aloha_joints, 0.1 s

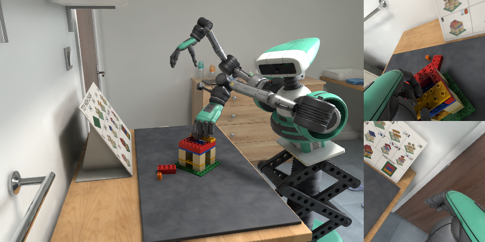R joints 142 54 -76 87 -92 102 -148, 536 -279 312, 1 0 -100, 100 0 1, 96, tips 15 -12 123, 21 106 124, 4 106 125, -13 107 122, -28 104 102. L joints 133 50 -97 109 75 -99 94, 557 202 108, 0 -4 -100, -78 -62 2, 11, tips 17 -29 103, 18 -67 103, 6 -43 74, -10 -40 66, -21 -39 60. Torso joints 122. Base. Camera 805 1152 513, -16 -93 -32, -98 18 -1
[2.326, 0.866, -1.689, 1.911, 1.301, -1.733, 1.638, 0.12, 0.017, -0.029, 0.103, 0.018, -0.067, 0.103, 0.006, -0.043, 0.074, -0.010, -0.040, 0.066, -0.021, -0.039, 0.060, 2.476, 0.946, -1.326, 1.525, -1.606, 1.783, -2.576, 1.00, 0.015, -0.012, 0.123, 0.021, 0.106, 0.124, 0.004, 0.106, 0.125, -0.013, 0.107, 0.122, -0.028, 0.104, 0.102, 0.122, 0.000, 0.000, 0.000]

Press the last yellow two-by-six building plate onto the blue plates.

[2.323, 0.859, -1.679, 1.898, 1.304, -1.742, 1.626, 0.12, 0.017, -0.028, 0.106, 0.017, -0.066, 0.110, 0.006, -0.043, 0.074, -0.010, -0.040, 0.066, -0.021, -0.039, 0.059, 2.482, 0.936, -1.325, 1.512, -1.608, 1.787, -2.580, 1.00, 0.015, -0.012, 0.123, 0.021, 0.106, 0.124, 0.004, 0.106, 0.125, -0.013, 0.107, 0.122, -0.028, 0.104, 0.102, 0.120, 0.000, 0.000, 0.000]
